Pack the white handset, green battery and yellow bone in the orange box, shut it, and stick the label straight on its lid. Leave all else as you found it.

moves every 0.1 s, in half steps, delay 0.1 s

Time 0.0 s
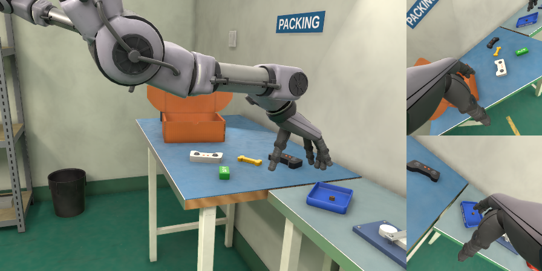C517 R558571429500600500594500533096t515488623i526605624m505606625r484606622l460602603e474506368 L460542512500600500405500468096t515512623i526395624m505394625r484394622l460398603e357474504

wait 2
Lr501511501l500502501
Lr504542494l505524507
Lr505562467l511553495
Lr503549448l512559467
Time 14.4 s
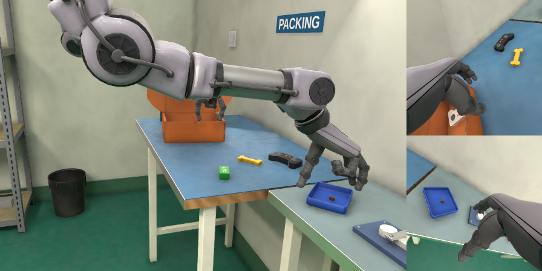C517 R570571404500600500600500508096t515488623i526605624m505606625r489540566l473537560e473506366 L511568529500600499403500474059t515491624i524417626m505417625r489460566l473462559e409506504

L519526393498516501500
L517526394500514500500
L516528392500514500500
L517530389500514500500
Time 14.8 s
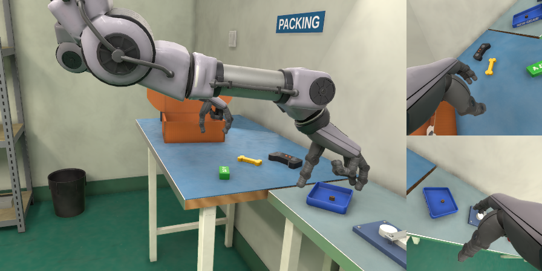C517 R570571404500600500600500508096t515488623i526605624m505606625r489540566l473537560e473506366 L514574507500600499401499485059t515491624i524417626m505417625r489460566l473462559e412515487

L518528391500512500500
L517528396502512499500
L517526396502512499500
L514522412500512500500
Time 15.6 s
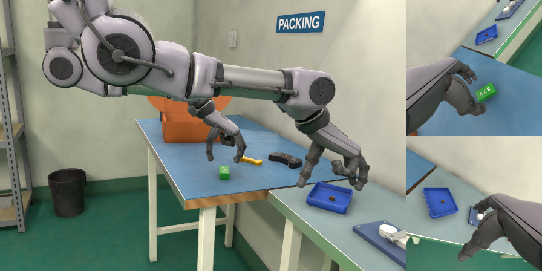C517 R570571404500600500600500508096t515488623i526605624m505606625r489540566l473537560e473506366 L520583469500600500400500501059t515491624i524417626m505417625r489460566l473462559e419521452

hold
L500500500
hold
Lt500498500i500501500m500502500
L500508500t500494500i500505500m500505500
L500518500m500505500
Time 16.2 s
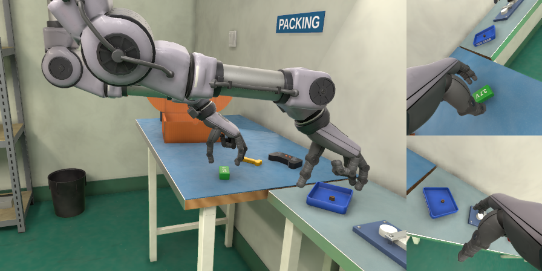C517 R570571404500600500600500508096t515488623i526605624m505606625r489540566l473537560e473506366 L520584468500600500400500502057t515490624i524417626m505418625r489460566l473462559e419521451

L500530500t500495500i500505500m500505500
L501536502t500496500i500505500m500505500
L500534500t500496500i499506500m500505500
L500524500t500496500i499506500m500505500
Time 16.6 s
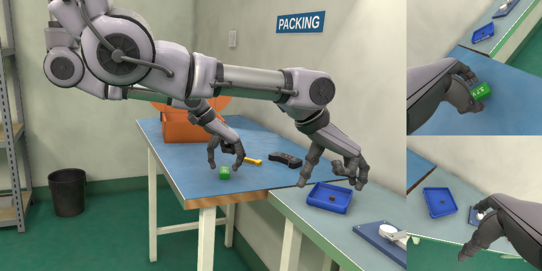C517 R570571404500600500600500508096t515488623i526605624m505606625r489540566l473537560e473506366 L520590468500600500400500502044t515483624i523424626m505425625r489460566l473462559e421521451

L500512500t500496500i499506500m500505500
Lt500496500i499506500m500505500
Lt500496500i499506500m500505500
Lt500496500i499506500m500505500
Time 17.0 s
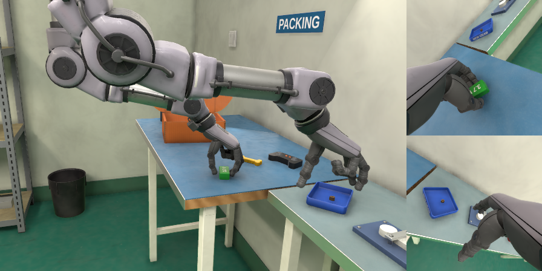C517 R570571404500600500600500508096t515488623i526605624m505606625r489540566l473537560e473506366 L520593468500600500400500502032t515478624i522432626m505431625r489460566l473462559e421521451

Lt500496500i499507500m500505500
Lt499500500i500502500m500505500
Lt500495499i500504499m500502499
Lt501483496i499509497m500506497r500500498l500500498
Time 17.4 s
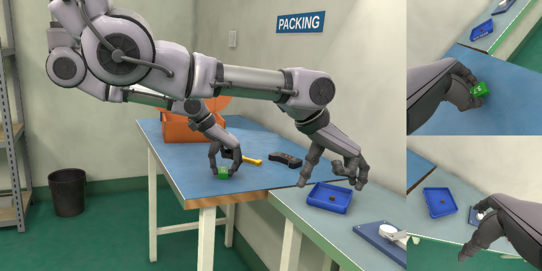C517 R570571404500600500600500508096t515488623i526605624m505606625r489540566l473537560e473506366 L521592468500600500400500502027t515477625i522436626m505435626r489460566l473462559e421521451

Lt503473492i499513495m500510495r500500497
L500498500t503470490i499515494m500512494r500500497l500500497
L500486500i499516494m500513494r500500497
L500472500m500513495r500500497l500500498
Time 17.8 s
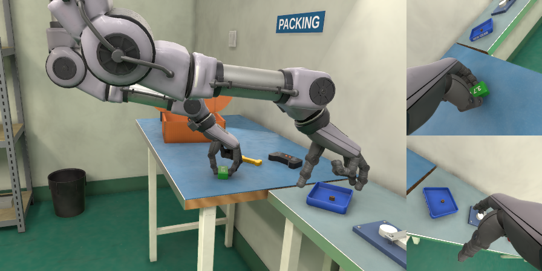C517 R570571404500600500600500508096t515488623i526605624m505606625r489540566l473537560e473506366 L520592468500600500400500502023t515475624i522437625m505436625r489460563l473462557e421521451

L500456500r500500497l500500498
L500446500t504471490r500499497l500500498
L500452500
L500468500r500499497l500499498
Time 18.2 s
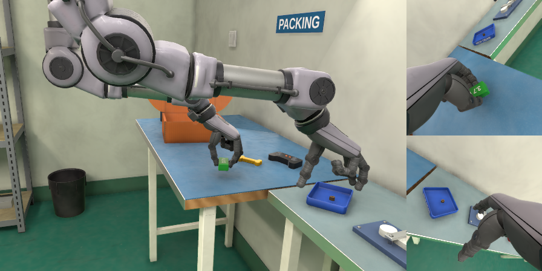C517 R570571404500600500600500508096t515488623i526605624m505606625r489540566l473537560e473506366 L520584468500600500400500502023t514475624i522437625m505436625r488459559l473462554e419521451

L500484500
hold
Lr500499499l500499498
hold
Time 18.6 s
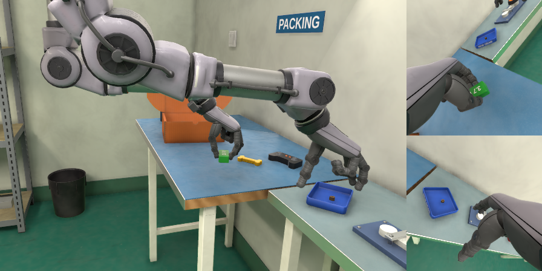C517 R570571404500600500600500508096t515488623i526605624m505606625r489540566l473537560e473506366 L520580468500600500400500502023t515475624i522437625m505436625r488458556l472461551e419521450

hold
L496498509500498500500
L490496522500494500500
L480492547500490500500
L472488569502484499500
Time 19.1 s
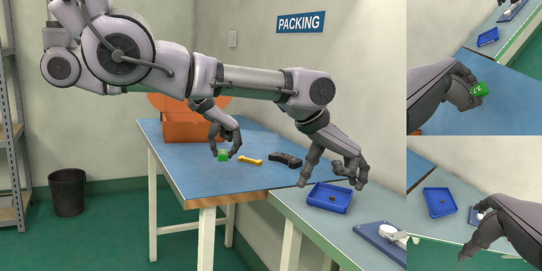C517 R570571404500600500600500508096t515488623i526605624m505606625r489540566l473537560e473506366 L519579471500600500400500499023t515475624i522437625m505436625r488457556l472460551e418521452

L463486586502480499500
L458484596502478499500
L455482602500478500500
L456480604500476500500
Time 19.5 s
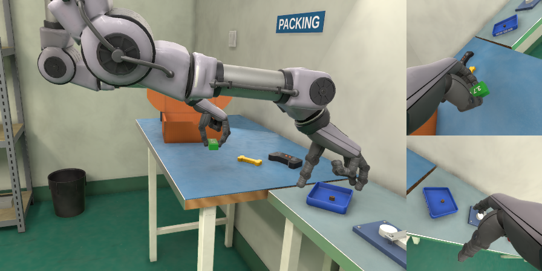C517 R570571404500600500600500508096t515488623i526605624m505606625r489540566l473537560e473506366 L511576489500600501401501485023t515475624i522437625m505436625r488457556l472460551e410520465

L458482600502476499500
L456482601502476499500
L453482604500474500500
L453480604500470500500
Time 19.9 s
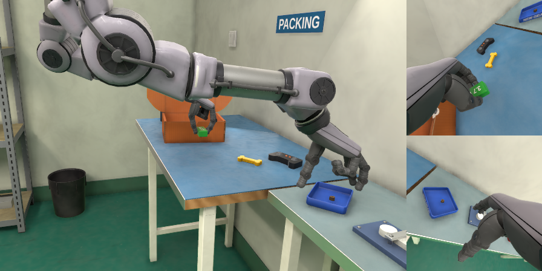C517 R570571404500600500600500508096t515488623i526605624m505606625r489540566l473537560e473506366 L503572510501600501405501469023t515475624i522437625m505436625r488457556l472460551e401514485

L455480600500468500500
L454480601499466498500
L454480601499466498500
L454484601498466501500
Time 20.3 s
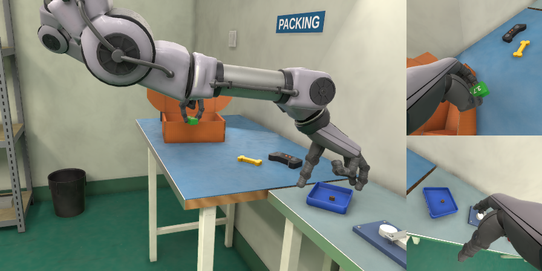C517 R570571404500600500600500508096t515488623i526605624m505606625r489540566l473537560e473506366 L493568530501600500415501448023t515475624i522437625m505436625r488457556l472460551e394502504

L454488598498464501500
L456498590500464500500
L460518573501468502500
L468540552502476503500
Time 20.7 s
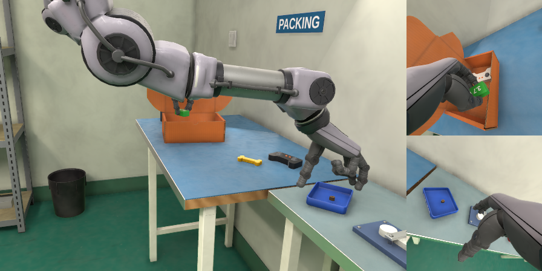C517 R570571404500600500600500508096t515488623i526605624m505606625r489540566l473537560e473506366 L484567550501600499430500429023t515475624i522437625m505436625r488457556l472460551e391488518

L482564528501484502500
L493578511
L498580501
L502572499
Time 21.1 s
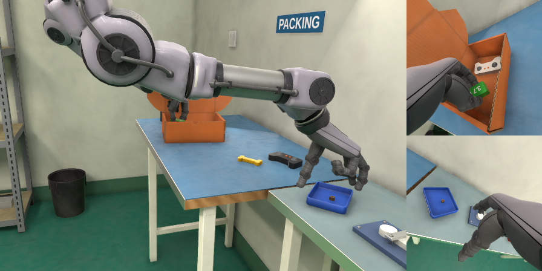C517 R570571404500600500600500508096t515488623i526605624m505606625r489540566l473537560e473506366 L481580555500600499437500422023t515475624i522437625m505436625r488457556l472460551e394496511

L502556499
L502540499
L500524500t505471490i499516495l500499500
L500512500
